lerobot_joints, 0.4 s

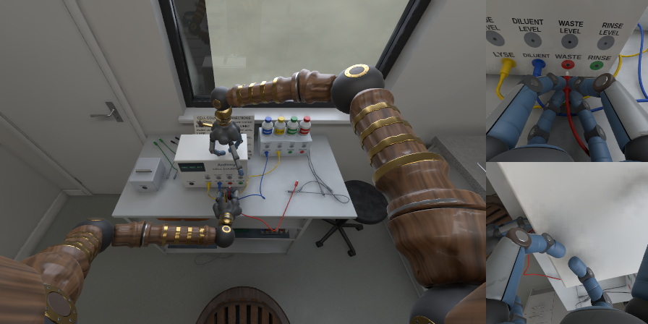R joints 8 95 -113 77 100 -69 129, 725 76 1072, 0 0 -100, 46 -89 0, 13, tips 0 -17 163, 146 0 157, 0 16 163, -146 0 158. L joints 48 47 -134 105 -35 -78 -117, 627 71 873, 91 -1 -41, 30 -67 68, 9, tips 0 16 179, 15 0 179, 1 -13 178, -14 0 179. Torso joints 501. Base. Head 0 50. Camera 115 2 1741, 64 0 -77, 0 -100 0
{"right_j1.pos": 7.8, "right_j2.pos": 94.8, "right_j3.pos": -112.9, "right_j4.pos": 77.3, "right_j5.pos": 100.2, "right_j6.pos": -68.9, "right_j7.pos": 129.3, "right_grip.pos": 7, "right_thumb_x.pos": 0.0, "right_thumb_y.pos": -16.5, "right_thumb_z.pos": 163.0, "right_index_x.pos": 146.0, "right_index_y.pos": 0.3, "right_index_z.pos": 157.1, "right_middle_x.pos": 0.3, "right_middle_y.pos": 16.4, "right_middle_z.pos": 162.6, "right_ring_x.pos": -145.8, "right_ring_y.pos": 0.1, "right_ring_z.pos": 157.7, "left_j1.pos": 47.9, "left_j2.pos": 47.2, "left_j3.pos": -133.9, "left_j4.pos": 105.1, "left_j5.pos": -34.5, "left_j6.pos": -77.9, "left_j7.pos": -117.3, "left_grip.pos": 5, "left_thumb_x.pos": 0.0, "left_thumb_y.pos": 15.6, "left_thumb_z.pos": 178.6, "left_index_x.pos": 15.2, "left_index_y.pos": -0.1, "left_index_z.pos": 179.0, "left_middle_x.pos": 0.7, "left_middle_y.pos": -13.3, "left_middle_z.pos": 178.1, "left_ring_x.pos": -13.6, "left_ring_y.pos": 0.3, "left_ring_z.pos": 178.5, "t1.pos": 501.2, "forward.pos": 0.0, "left.pos": 0.0, "turn_left.pos": 0.0, "pan.pos": 0.1, "tilt.pos": 50.1}

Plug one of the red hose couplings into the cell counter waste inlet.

{"right_j1.pos": 8.0, "right_j2.pos": 94.8, "right_j3.pos": -112.9, "right_j4.pos": 77.5, "right_j5.pos": 100.1, "right_j6.pos": -68.9, "right_j7.pos": 129.4, "right_grip.pos": 7, "right_thumb_x.pos": 0.0, "right_thumb_y.pos": -16.8, "right_thumb_z.pos": 163.3, "right_index_x.pos": 146.0, "right_index_y.pos": 0.3, "right_index_z.pos": 157.0, "right_middle_x.pos": 0.3, "right_middle_y.pos": 16.7, "right_middle_z.pos": 163.2, "right_ring_x.pos": -146.2, "right_ring_y.pos": 0.3, "right_ring_z.pos": 156.7, "left_j1.pos": 47.7, "left_j2.pos": 47.1, "left_j3.pos": -133.7, "left_j4.pos": 105.1, "left_j5.pos": -34.5, "left_j6.pos": -77.9, "left_j7.pos": -117.3, "left_grip.pos": 0, "left_thumb_x.pos": 0.0, "left_thumb_y.pos": 6.8, "left_thumb_z.pos": 173.7, "left_index_x.pos": 0.8, "left_index_y.pos": 0.0, "left_index_z.pos": 170.8, "left_middle_x.pos": 0.0, "left_middle_y.pos": 0.4, "left_middle_z.pos": 170.1, "left_ring_x.pos": 0.7, "left_ring_y.pos": -0.3, "left_ring_z.pos": 170.4, "t1.pos": 501.2, "forward.pos": 0.1, "left.pos": 0.0, "turn_left.pos": 0.0, "pan.pos": 0.1, "tilt.pos": 50.1}
